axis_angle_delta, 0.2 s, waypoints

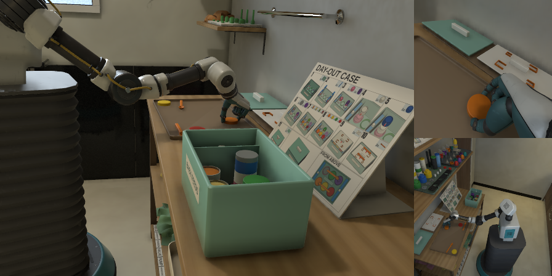R 695 -202 799, 0 34 -94, 100 0 0, 33, tips 16 13 124, 15 77 125, 6 43 64, -10 41 57, -22 41 52. Base. Camera -31 -1283 1186, 47 81 -34, 87 -49 4

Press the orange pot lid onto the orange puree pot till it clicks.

position: 0.0 0.1 -0.1; gripper: 1.8; thumb: 0.1 1.9 -0.3; index: 0.2 -1.8 -0.3; middle: 0.0 0.2 -0.1; ring: 0.0 0.1 -0.1; little: 0.0 0.0 0.0
base: 0.0 0.0 0.0
